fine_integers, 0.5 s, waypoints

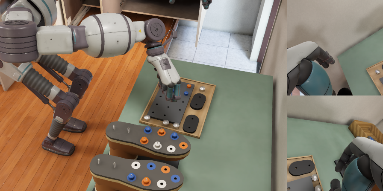R 760 -399 155, -1 -2 -100, 65 -76 1, 9, tips 24 37 133, 26 79 135, 9 54 92. L 760 -24 346, 0 0 -100, -100 0 0, 119, tips 22 14 152, 30 -130 154, 6 -130 154. Base. Camera 921 -1332 1052, -19 70 -69, 97 26 0
76012,-39921,15509,29334,10735,-251,892,2422,3733,13349,2604,7915,13522,893,5415,9233,76034,-2406,34592,22218,-22199,-28,11900,2152,1357,15193,2991,-12965,15358,581,-13018,15446,0,0,0

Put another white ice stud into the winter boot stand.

75362,-27269,4782,29466,10893,77,925,2422,3742,13349,2595,7902,13524,894,5428,9174,76007,-2421,34595,22211,-22205,-24,11900,2152,1357,15193,2991,-12965,15358,581,-13018,15446,7,-15,1
